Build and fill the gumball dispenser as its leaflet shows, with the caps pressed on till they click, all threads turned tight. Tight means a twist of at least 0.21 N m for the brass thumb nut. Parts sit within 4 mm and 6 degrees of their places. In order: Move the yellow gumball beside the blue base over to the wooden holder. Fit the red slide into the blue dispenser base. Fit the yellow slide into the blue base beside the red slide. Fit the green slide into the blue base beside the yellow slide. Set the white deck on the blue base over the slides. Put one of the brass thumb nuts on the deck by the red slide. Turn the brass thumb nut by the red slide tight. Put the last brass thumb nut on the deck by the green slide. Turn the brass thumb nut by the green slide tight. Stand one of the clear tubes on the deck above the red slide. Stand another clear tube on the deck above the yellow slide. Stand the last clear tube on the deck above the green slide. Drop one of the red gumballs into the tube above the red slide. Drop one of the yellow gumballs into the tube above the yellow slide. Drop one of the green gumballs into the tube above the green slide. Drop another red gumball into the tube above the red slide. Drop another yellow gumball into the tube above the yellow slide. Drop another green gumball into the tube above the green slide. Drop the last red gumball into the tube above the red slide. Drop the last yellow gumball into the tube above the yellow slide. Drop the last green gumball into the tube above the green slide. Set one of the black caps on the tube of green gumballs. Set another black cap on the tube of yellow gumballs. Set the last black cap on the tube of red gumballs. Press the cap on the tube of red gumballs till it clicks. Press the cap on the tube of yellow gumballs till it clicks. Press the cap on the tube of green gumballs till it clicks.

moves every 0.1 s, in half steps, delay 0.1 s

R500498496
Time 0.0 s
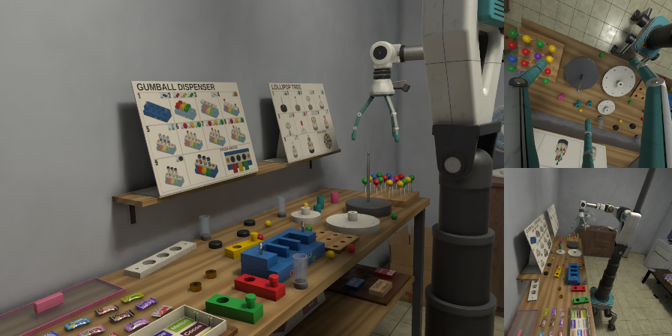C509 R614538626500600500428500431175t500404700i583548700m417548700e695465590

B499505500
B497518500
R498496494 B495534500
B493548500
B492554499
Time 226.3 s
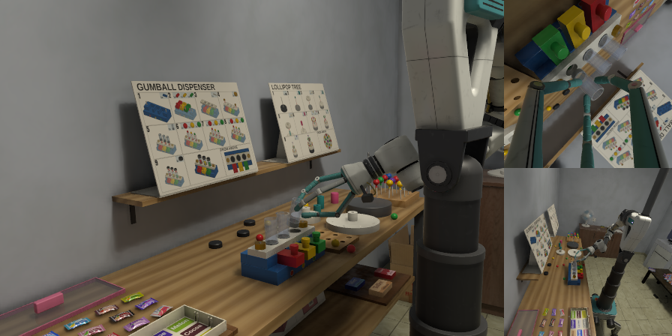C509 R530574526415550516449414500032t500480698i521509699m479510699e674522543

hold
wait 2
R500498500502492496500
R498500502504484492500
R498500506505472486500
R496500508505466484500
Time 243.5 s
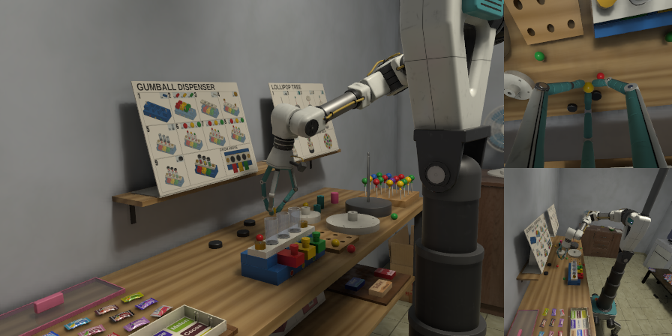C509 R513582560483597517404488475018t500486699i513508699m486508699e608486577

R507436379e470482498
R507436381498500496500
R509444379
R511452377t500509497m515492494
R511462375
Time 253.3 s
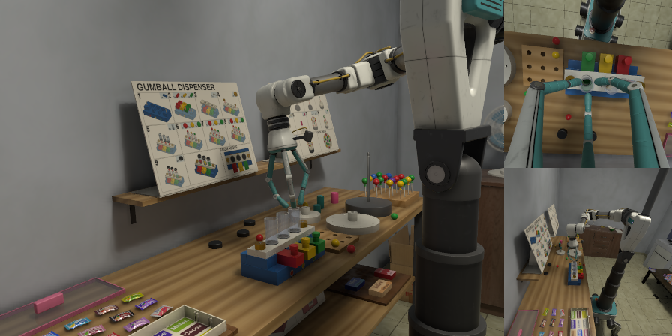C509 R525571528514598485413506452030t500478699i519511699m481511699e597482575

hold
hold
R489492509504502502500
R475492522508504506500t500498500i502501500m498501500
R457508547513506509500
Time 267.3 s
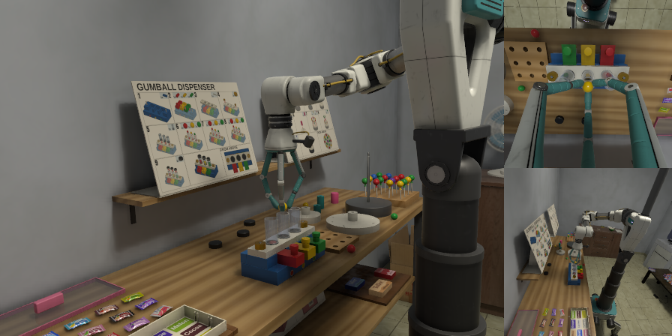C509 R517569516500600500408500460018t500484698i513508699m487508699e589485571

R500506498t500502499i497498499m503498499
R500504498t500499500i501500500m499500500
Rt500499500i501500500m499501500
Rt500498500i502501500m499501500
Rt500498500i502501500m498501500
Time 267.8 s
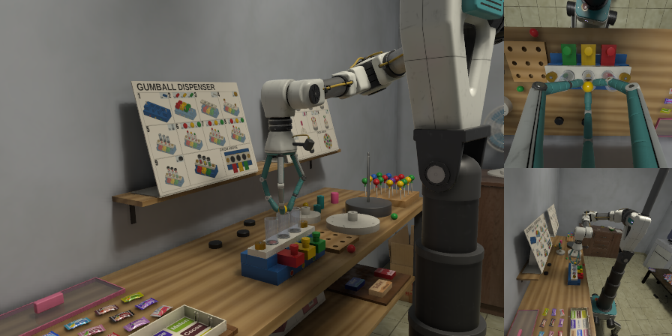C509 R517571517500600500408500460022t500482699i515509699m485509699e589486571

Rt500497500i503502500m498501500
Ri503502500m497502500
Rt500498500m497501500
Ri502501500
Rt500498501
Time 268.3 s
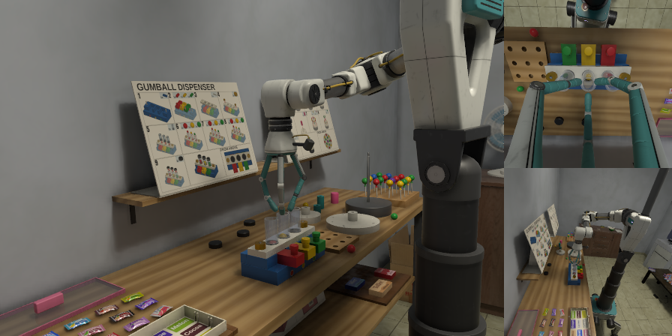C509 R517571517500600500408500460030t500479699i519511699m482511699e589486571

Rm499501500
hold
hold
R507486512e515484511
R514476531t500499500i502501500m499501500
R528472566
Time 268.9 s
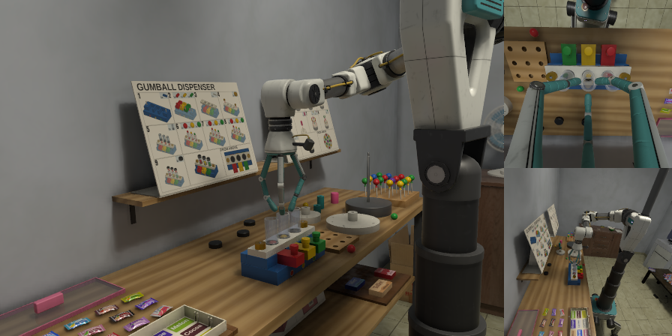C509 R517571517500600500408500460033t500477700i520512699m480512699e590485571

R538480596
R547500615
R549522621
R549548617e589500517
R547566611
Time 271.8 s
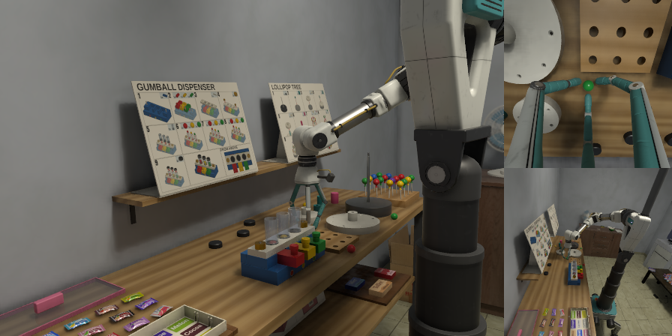C509 R541605581500600500408500460030t500480700i519511699m481511699e624491577

Ri501500500m499500500
Rt500505498i496497498m504498498
Rt500510497i490495496m510495496
Rt500512496i486492495m514492495
Ri486492495
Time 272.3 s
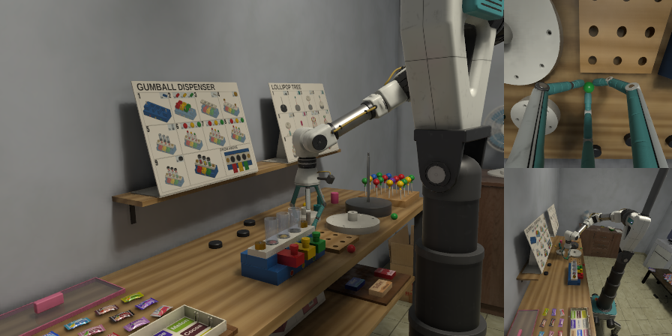C509 R541606581500600500408500460020t500486699i515509699m485509699e623491577

Rt500509497
Rm513492495
hold
hold
R500474494
R497452486
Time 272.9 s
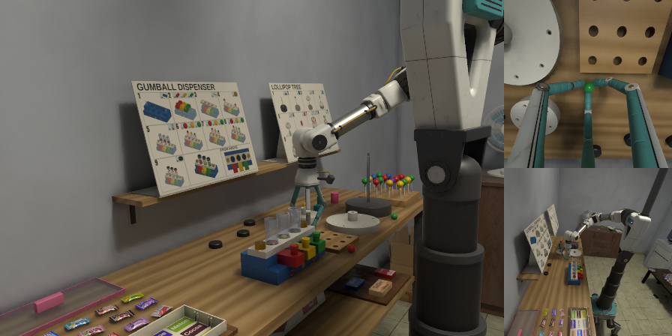C509 R541606581500600500408500460018t500487699i514509699m486508699e623491577

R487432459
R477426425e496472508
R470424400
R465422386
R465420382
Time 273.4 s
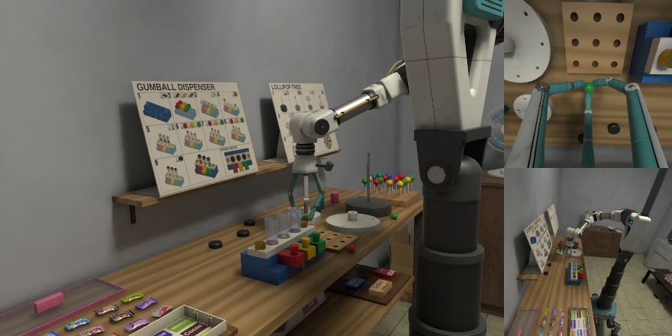C509 R538592569500600500408500460018t500487699i514509699m486508699e624487578

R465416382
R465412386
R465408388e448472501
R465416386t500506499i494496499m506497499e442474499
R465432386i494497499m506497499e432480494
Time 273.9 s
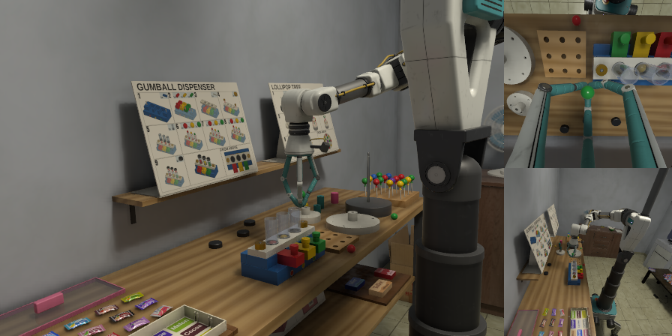C509 R531574545500600500408500460000t500493697i505503696m495503696e615483578

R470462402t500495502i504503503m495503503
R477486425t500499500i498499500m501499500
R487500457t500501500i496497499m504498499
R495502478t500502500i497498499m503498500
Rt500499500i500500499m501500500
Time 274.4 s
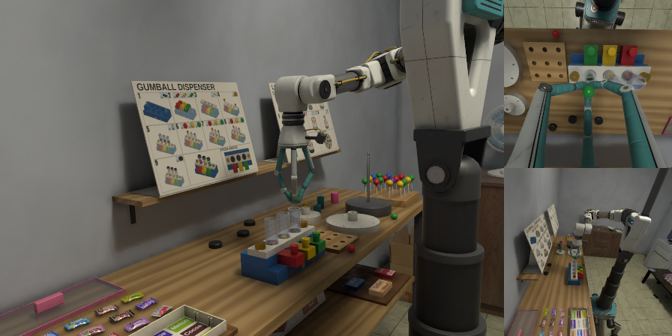C509 R526568528500600500408500460000t500493698i505503698m495503697e603482576

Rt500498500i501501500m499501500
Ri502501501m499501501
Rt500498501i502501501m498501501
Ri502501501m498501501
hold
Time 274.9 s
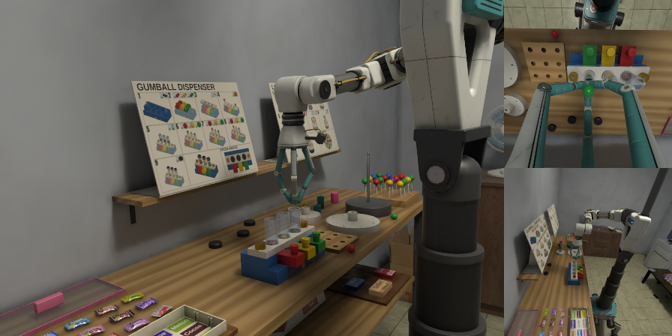C509 R526569528500600500408500460005t500490699i508504698m492504699e603482576

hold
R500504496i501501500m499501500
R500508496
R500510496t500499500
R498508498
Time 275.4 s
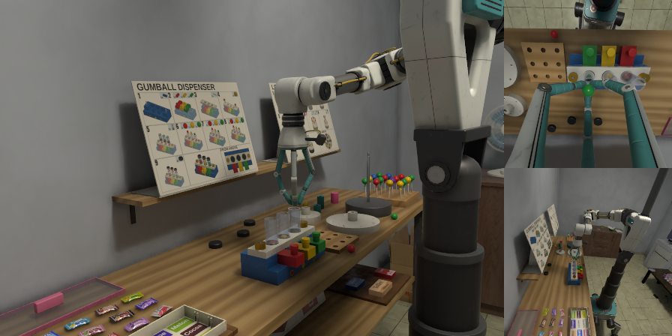C509 R526570528500600500408500460008t500490699i509505699m491505699e603482576

Rt500497501i503502501m497502501
R500504498t500492501i507504501m493504501
Rt500489501i510506501m490506501
Rt500491500
hold
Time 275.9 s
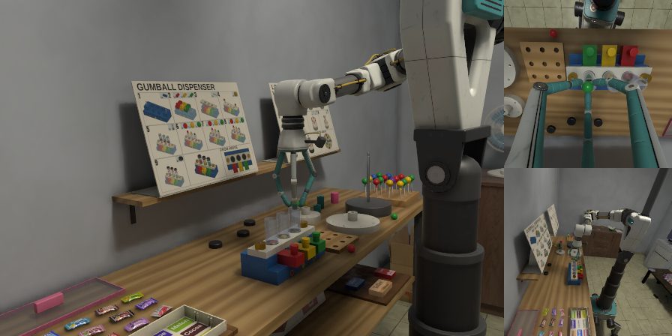C509 R526571528500600500408500460029t500478700i518511700m482511700e602483576

Ri502501500
hold
hold
hold
hold
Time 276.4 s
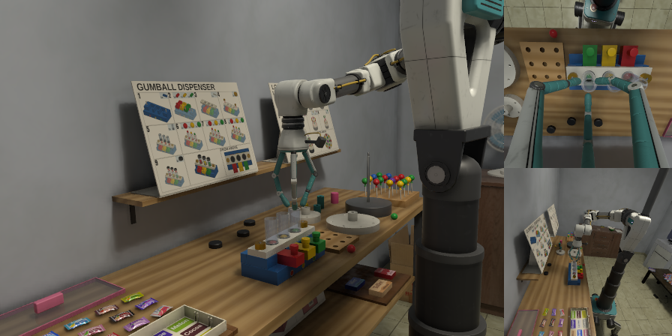C509 R526571528500600500408500460033t500477700i520512700m481511700e602483576

hold
hold
hold
R506488498500494500500
R512480497500486500500t500499500i501501500m498501500
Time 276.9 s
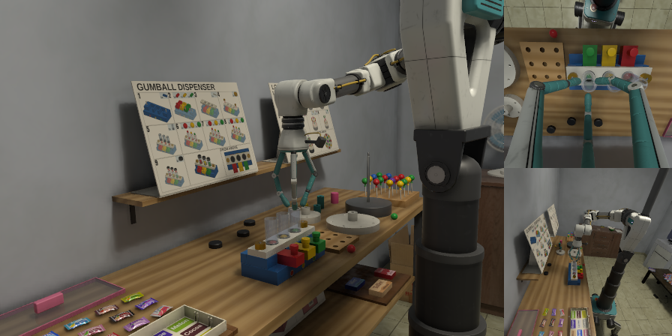C509 R526571528500600500408500460033t500477700i520512700m481511700e602483576

R524478499500474500500
R534484500500464500500t500499500
R542492501500456500500
R546498503500454500500
R552506503500452500500
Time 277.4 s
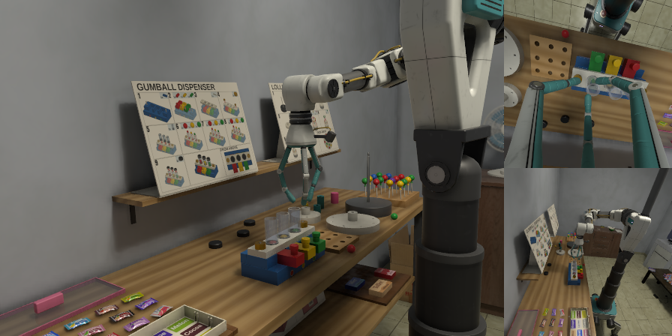C509 R533568529500600500422500438036t500476700i521512700m479512700e609480578

R556518503500452498500
R566540502502452500500
R578562501500452500500
R586578503500452500500e578520499
R586582505500452500500
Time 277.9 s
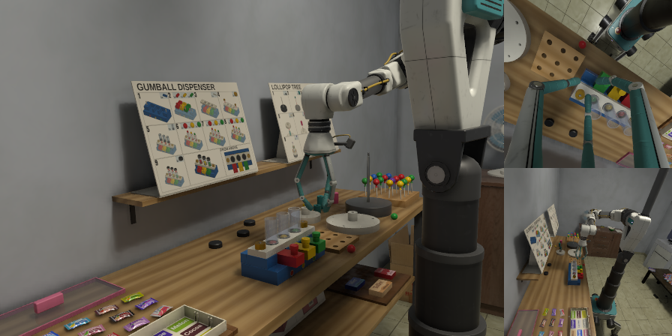C509 R545575530500600500445500417036t500476700i521512700m479512700e618482579

R578580503502452500500
R570572502502452500500
R560562500500454500500
R552556501500458500500
R538554502500468500500
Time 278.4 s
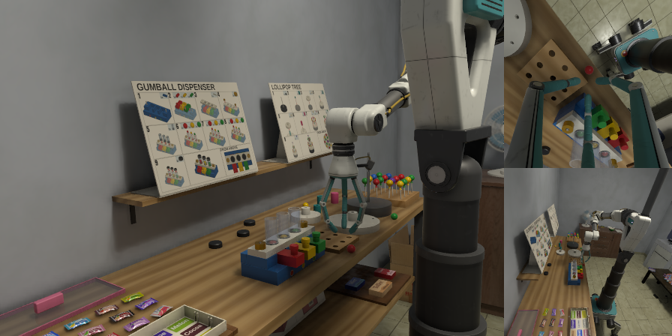C509 R562592532500600500479500402036t500476700i521512700m479512700e633486578

R526550500500478500500
R512534499
hold
hold
hold
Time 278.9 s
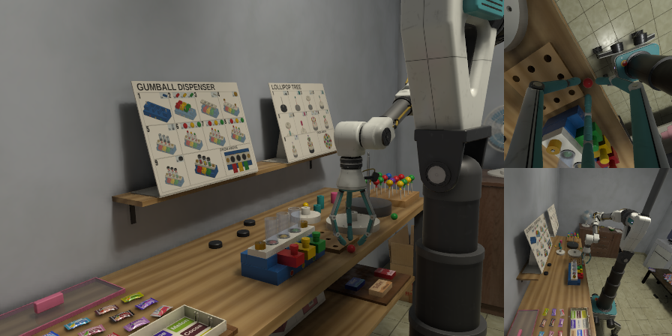C509 R565599532500600500489500401036t500476700i521512700m479512700e635489577

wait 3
R500510496502500500500
R500520496
R500530496
R500528496t500503500i497498500m503498500
R498522498t500509500i492495500m508495500
R500512498t500502499i498498499m503498499
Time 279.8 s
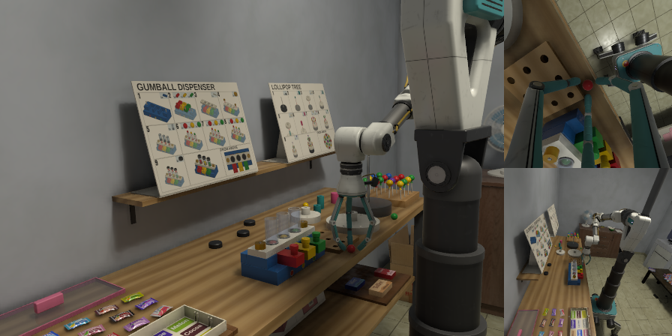C509 R565604532500600500489500401035t500476700i520512700m479512700e634491576

Rt500506498i492495497m508495497
Rt500510497i487492495m513493495
Rt500513497i485491495m515491495
hold
hold
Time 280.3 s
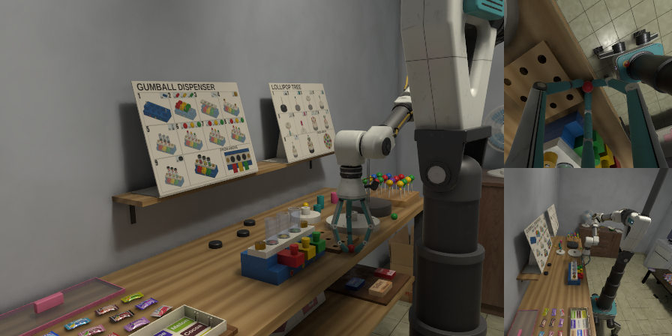C509 R565605532500600500489500401019t500484699i513508698m487508698e634492576

R498476496
R492454492e498474508
R469432482
R446424469
R423420455
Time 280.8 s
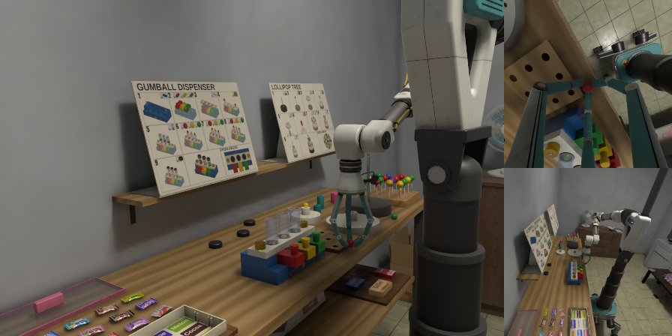C509 R564600532500600500489500401018t500484699i513508698m487508698e633490577

R411416447
R402416444
R400418444
R396422444
R393428446e385466485
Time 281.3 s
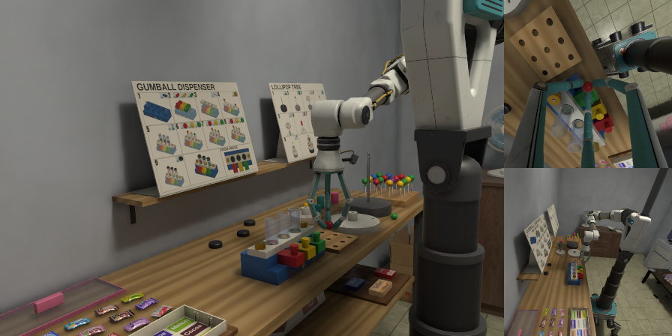C509 R546583521500600501489500401018t500484699i513508698m487508698e613485577

R389434447
R387438449
R385450449
R387462455
R406482462
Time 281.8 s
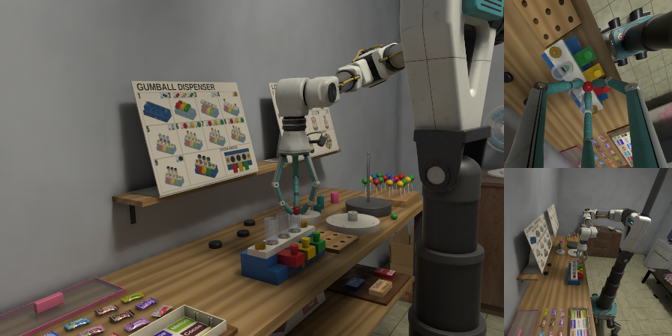C509 R523570511500600501489501401018t500484699i513508698m487508698e588479572

R430498474
R461506484
hold
hold
hold
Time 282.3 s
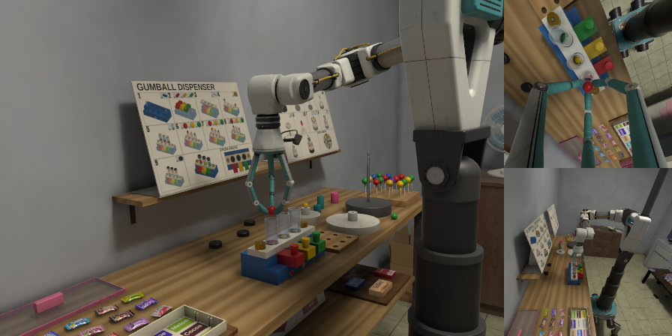C509 R509568505500600500489500401018t500484699i513508698m487508698e576480565

hold
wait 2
R500506496
R498510494
R498514494
R498510494t500508498i490495497m509494497
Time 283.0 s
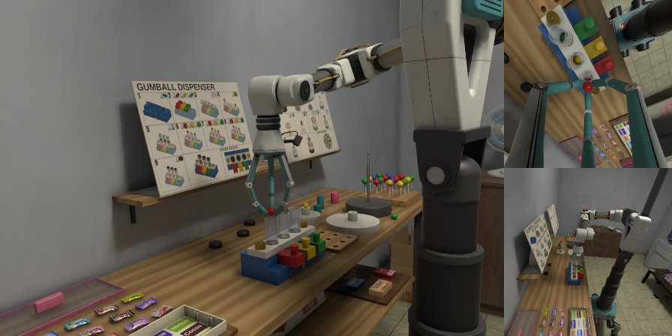C509 R509569505500600500489500401018t500484699i513508698m487508698e576480565

R500506496t500503499i497498499m503498499
R500504496t500499500i501500500m499500500
R500500498t500498500i501500500m499501500
R500498498t500498500i502501500m499501500
R500490498t500498500m498501500
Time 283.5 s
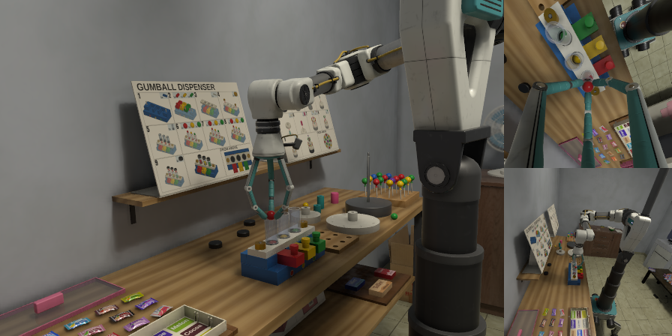C509 R509571505500600500489500401022t500482699i515509699m485509699e575481565

R500486498t500497500i502501500
R500486496t500498500i502501500m497501500
Rt500498500i503502500m497501500
Rm497501500
Rt500499501i502501501
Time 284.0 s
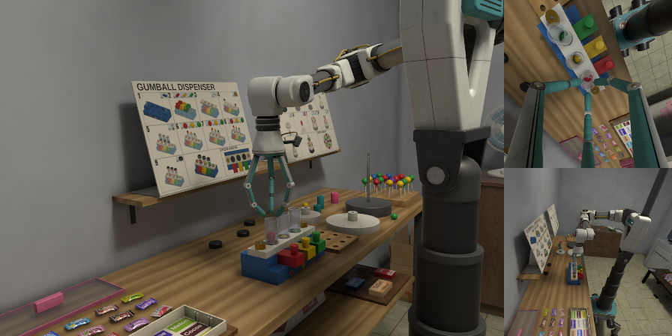C509 R509569505500600500489500401028t500479699i517510699m482510699e575480565

R500498498m499501501
Rt500499500
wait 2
R509490515500504502500
R520482537500510504500t500497501i503501500m498501500
R534476572500518508500t500495501i504503500m496502500
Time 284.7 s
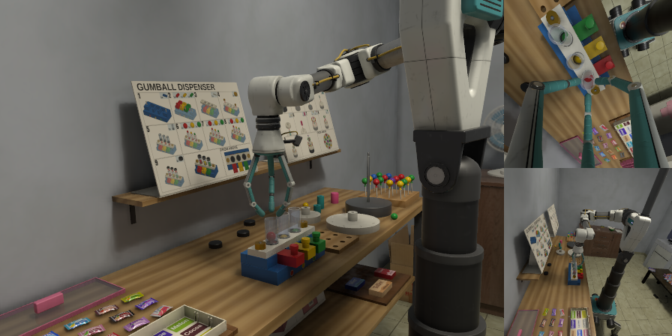C509 R509569506500600500488500401033t500477699i520511700m480511700e576480565

R546478599501522512500t500496500e609482554
R547488619501520512500e619482551
R546500627500516508500i501500500e617484543
R540514630500510504500e604490532
R534522632
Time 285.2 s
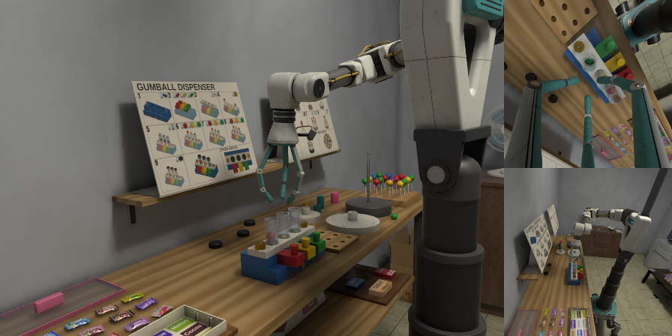C509 R517566529493600501475499403042t500473699i524514700m476513700e596477575

R530526632
R530526630502502500500
R530526630
R530526632502502502500
R530526632e554496505
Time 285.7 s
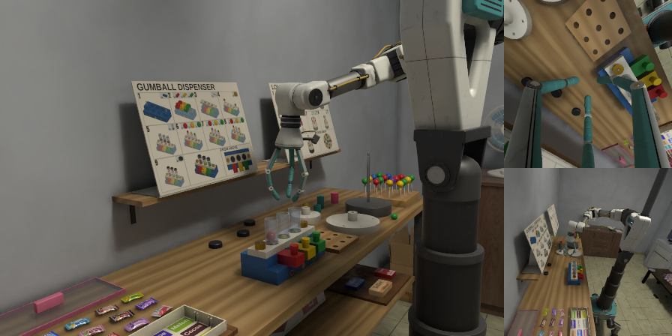C509 R524573560492600501473499404042t500473699i524514700m476513700e615476580

R530526632500502502500e546496503
R532526632502504502500e538498502
R532526632502508504500e538506500
R536526630502512506500e532506500
R538528630500516508500
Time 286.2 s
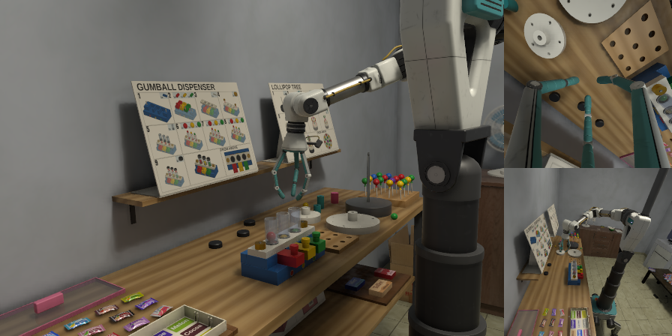C509 R530579589490599501469498405042t500473699i524514700m476513700e624476580

R542528630501522512500
R542530628501526514500
R546530627503532518500
R548530625503536518500
R550532625503540520500e528520492
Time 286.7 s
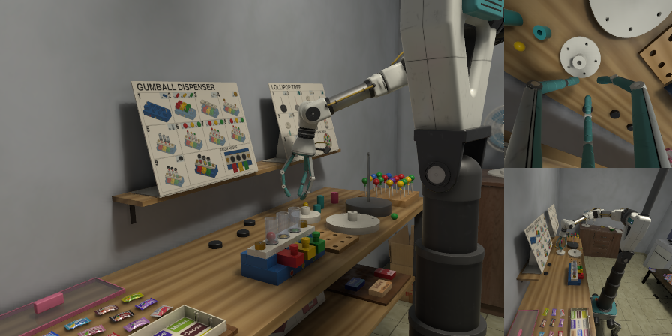C509 R537585614482598503454495411042t500473699i524514700m476513700e629479580

R550532623501542522500e514522495
R550532623503542522500
R550532623503542522500
R549530619503540520500
R545530610501538520500
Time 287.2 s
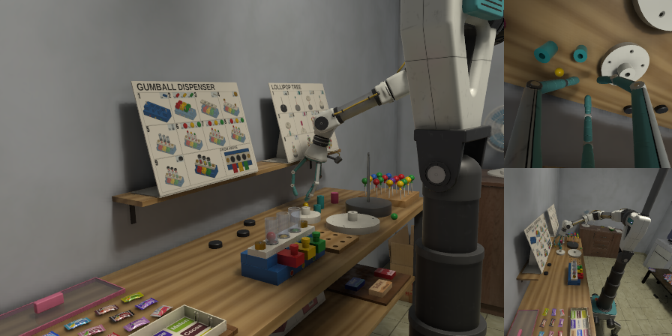C509 R546592641469595511431486429042t500473699i524514700m476513700e633484579

R529532584501528514500
R513534555503518510500
R502526526502510504500
hold
hold
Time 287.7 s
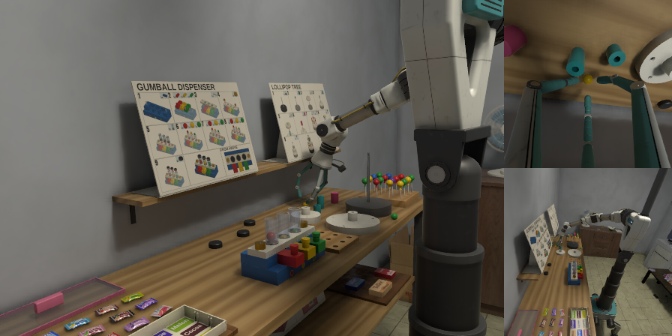C509 R550599657464592517422480441042t500473699i524514700m476513700e626491577

hold
hold
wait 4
R502494494
R502492494
hold
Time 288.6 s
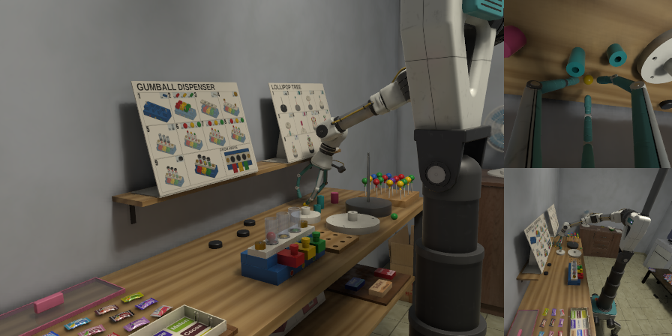C509 R550599657464592517422480441042t500473699i524514700m476513700e626492577

R500494494
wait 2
R494506496
R488516499500500502500
R484524501
R484524503t500502500i497498500m503498500
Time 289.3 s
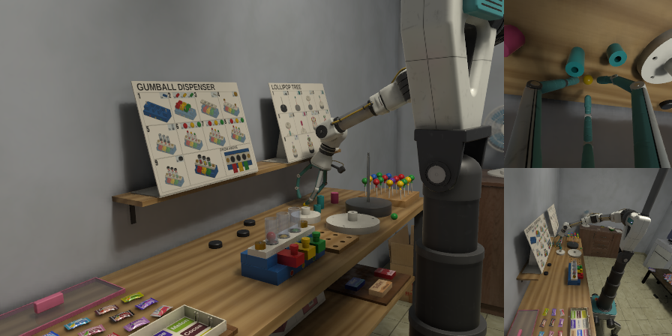C509 R549600657464592517422480441042t500473699i524514700m476513700e624492576

R490518501502500500500t500508500i492495499m508495499
Rt500512500i489494500m511494500
R498500496t500501500i498499499m503499499
Rt500504499i494496498m506497498
R500496494t500505498i492493497m507496497
